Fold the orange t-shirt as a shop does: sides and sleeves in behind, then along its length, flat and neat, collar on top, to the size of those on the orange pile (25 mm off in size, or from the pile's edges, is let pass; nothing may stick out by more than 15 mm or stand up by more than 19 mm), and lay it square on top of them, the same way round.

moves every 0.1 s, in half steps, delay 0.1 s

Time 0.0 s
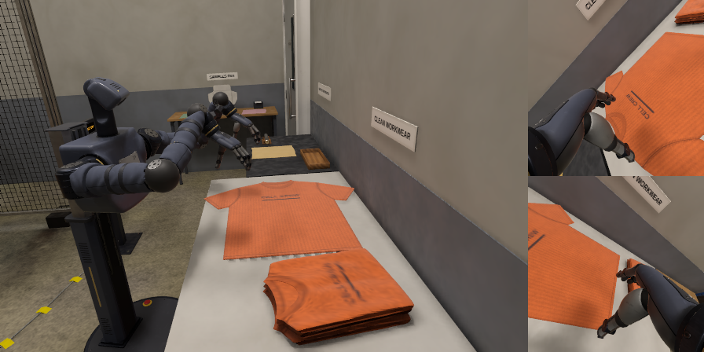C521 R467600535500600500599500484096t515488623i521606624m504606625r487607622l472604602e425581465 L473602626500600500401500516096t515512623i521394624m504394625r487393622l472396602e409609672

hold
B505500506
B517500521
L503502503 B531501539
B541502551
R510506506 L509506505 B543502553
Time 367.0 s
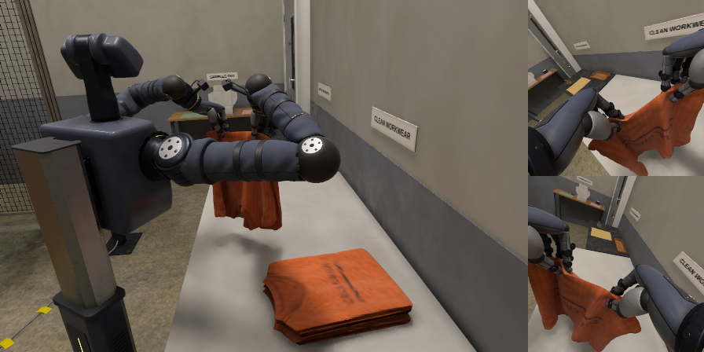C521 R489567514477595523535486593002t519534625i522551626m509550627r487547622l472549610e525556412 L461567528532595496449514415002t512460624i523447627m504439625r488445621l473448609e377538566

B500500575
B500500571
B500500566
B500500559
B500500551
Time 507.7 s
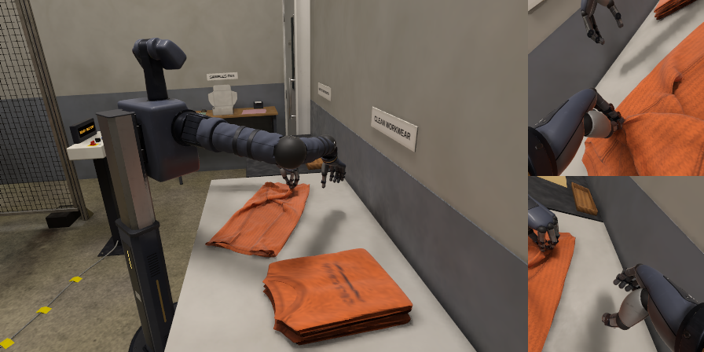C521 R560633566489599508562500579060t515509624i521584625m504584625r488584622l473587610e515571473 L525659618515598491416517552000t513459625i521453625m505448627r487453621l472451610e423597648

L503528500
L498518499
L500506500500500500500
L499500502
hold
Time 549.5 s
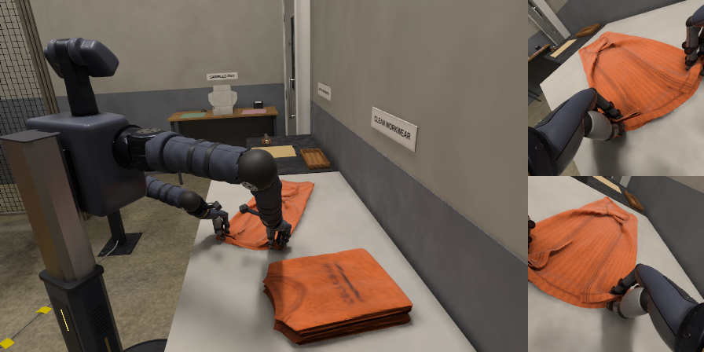C521 R500668510487599510540496592006t515532626i522552626m504555625r488548622l472551610e493566426 L454668527518598494452503412005t515464625i522448626m504440624r488443621l472449609e369621557

Rt503532487i498484493m500495497 Lt503472487i498516493m500506498r500503499l500499500
Rt504535485i498481492m500494497 Lt503468485i498520492m500506498r500504498
hold
Lt504472487i493517493r500501500
Rt505534485 Li496519492m500505499r501501500l500501500
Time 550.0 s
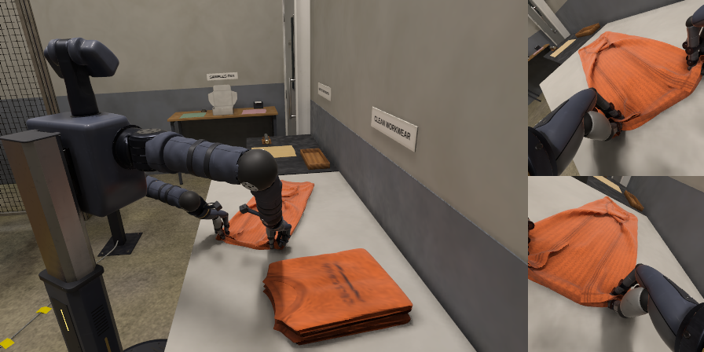C521 R500668509487599510540496591003t514535625i520550626m504554624r488547622l473549610e493566426 L454668527517598494452503412000t513459624i523449626m504445623r488450620l473449609e369621557

L497510500
Rm501494498
Lt506471486r500501500
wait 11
R506496500 L499502502499498502500
R506486502499500502500 L497492503499496502500e492510494
R505478504497500503500 L499482504498496499500i496519491e491512492
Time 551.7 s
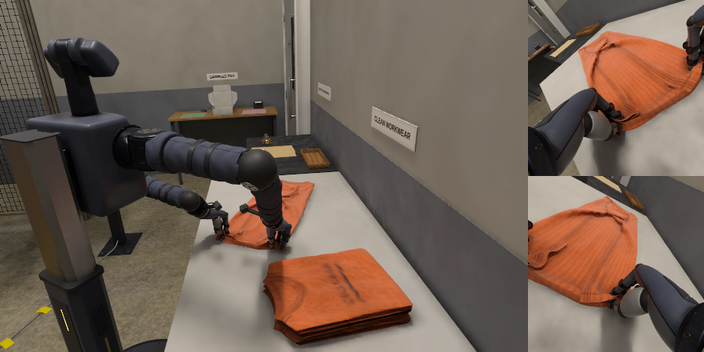C521 R500668509487599510540496591002t514535625i520550626m504554624r488547622l473549610e493566425 L454668527517598494453503412000t513459624i523449626m504445624r488450621l472450609e369621557

R502474504 L499474504498496499500e494506495
R500470506499500502500 L499470507497498500500r500501500l500501500
R501466508 L501468508497498500500
R502466510499500502500 L501466511i497521491
R504464511 L502464510
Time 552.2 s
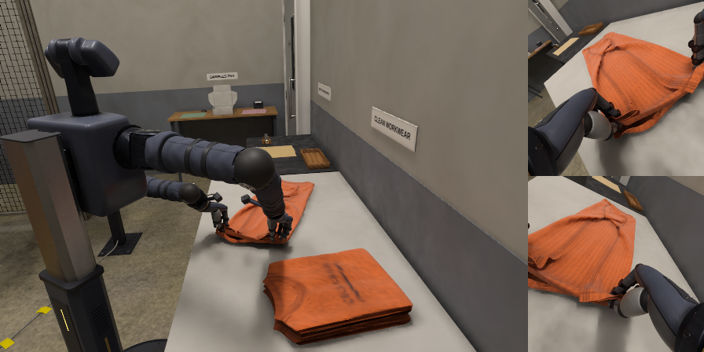C521 R501660511485599508541498591002t514535625i520550626m504554625r488547622l473549610e491564422 L453661529517598492455501411000t512458623i522447626m503444624r488451620l472451609e368622557

R505462512 L502462513r500501500e512478520
R504460514499500502500 L504460514499500502500e513474524
R503458518 L503460518e509480518
R503458518 L503458518e506482515
R506458518 L503458518r500501499e509472523
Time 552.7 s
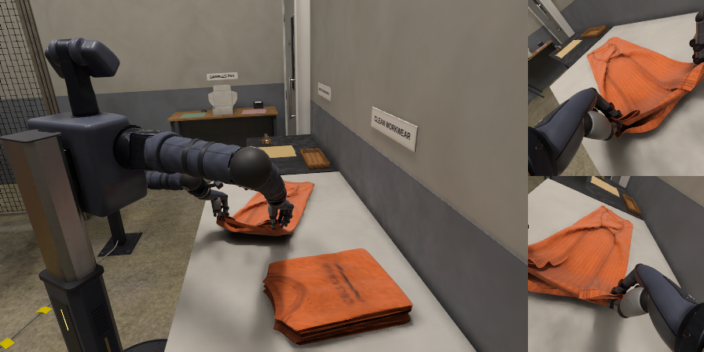C521 R502649514484598507540500591002t514535625i520550626m504554625r488547622l473549610e490563420 L454650533517598492456500410000t512459624i523448626m504445624r488452620l472451609e370617561

R504458519 L504458519e513460532
R503458521 L506458521e513456534
R505460522 L505460522e512454536
R506460524 L503460524e510452535
R503460524 L505460525499502502500e507450532
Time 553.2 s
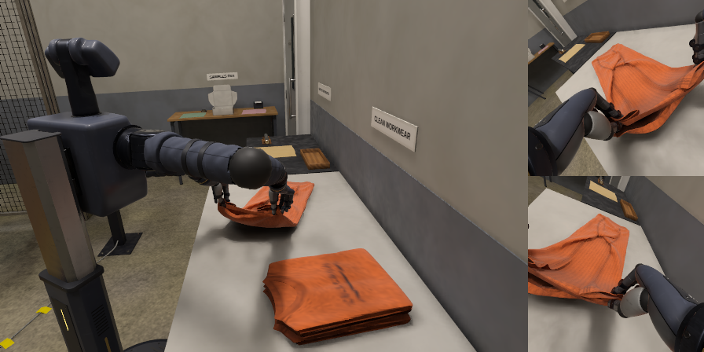C521 R504638520484598507540500591002t514535625i520550626m504554625r488547622l473549610e490563420 L456639538517598492455500410000t512459624i523448626m504445624r488453620l472451609e374606569

R505460525 L505462525e505448531
R505464525 L505462525e504448529
R505466525498502499500 L505464525e502448528
R505466525 L506466526e501448527
R503468524 L506468526e501446524
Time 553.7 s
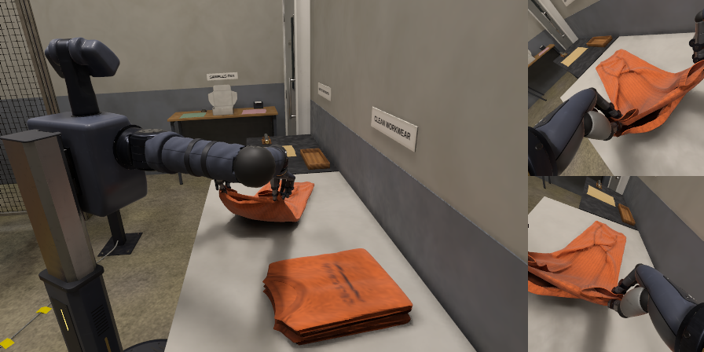C521 R505627527484599507541500591002t514535625i520550626m504554625r488547622l473549610e492563424 L457628545516598491455499411000t512459624i523448626m504445624r488453620l472451609e375592577

R503468524 L505468525e496448523
R505472522 L503470524500502500500e496450520
R505474522 L503474524e494464516
R503476521 L505476522e492478512
R503478521500502500500 L503478521e492474512
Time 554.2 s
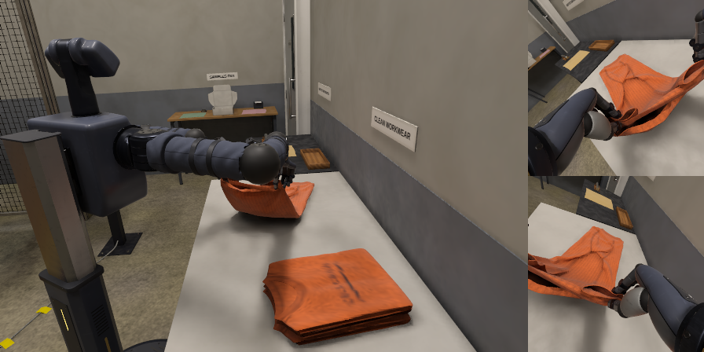C521 R507619533485599507541500591002t514535625i520550626m504554625r488547622l473549610e495563428 L459620552516598491454499411000t512459624i523448626m504445624r488453620l472451609e375579583

R504480517 L503482518e492472512
R501484514 L503486515e495474509
R501492508 L501490508e499480504
L500496503
hold
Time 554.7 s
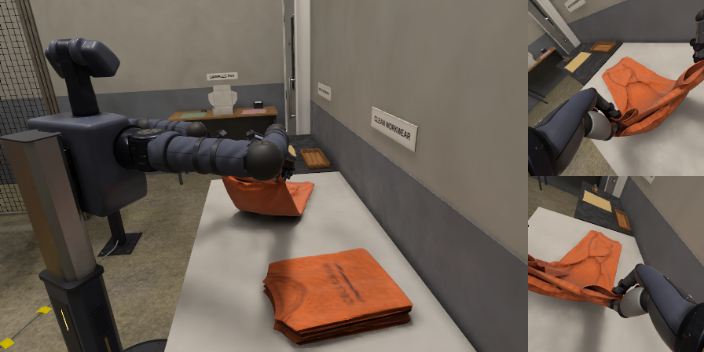C521 R507615538485599507542500591002t514535625i520550626m504554625r488547622l473549610e496563432 L459615557516598491454499411000t512459624i523448626m504445624r488453620l472451609e374572585

hold
hold
hold
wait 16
B504500500
B514500501
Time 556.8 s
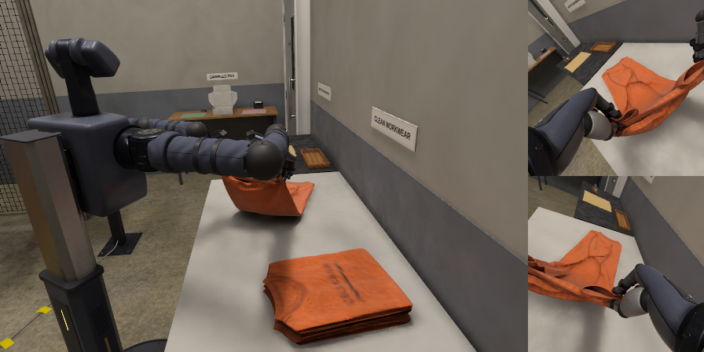C521 R507615538485599507542500591002t514535625i520550626m504554625r488547622l473549610e496563432 L460615557516598491454499411000t512459624i523448626m504445624r488453620l472451609e374572585

B526500503
L505504507498500499500 B536500506
L505504510 B545501507
B553501507
B559501505
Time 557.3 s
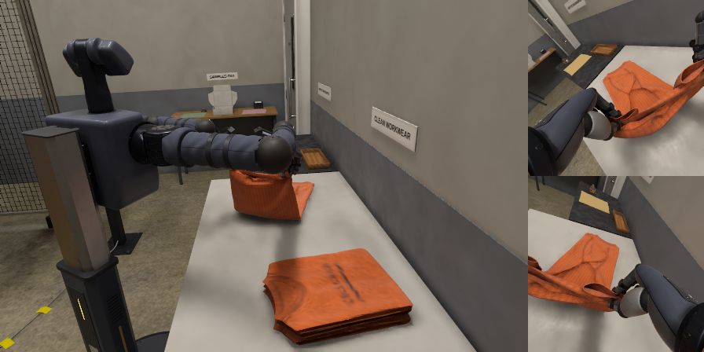C521 R514615548485599507542500591002t514535625i520550626m504554625r488547622l473549610e504563446 L466615567517598491454500411000t512459624i523448626m504445624r488453620l472451609e381572599

B562501505
B564501505
B564501504
B561501503
B556501502
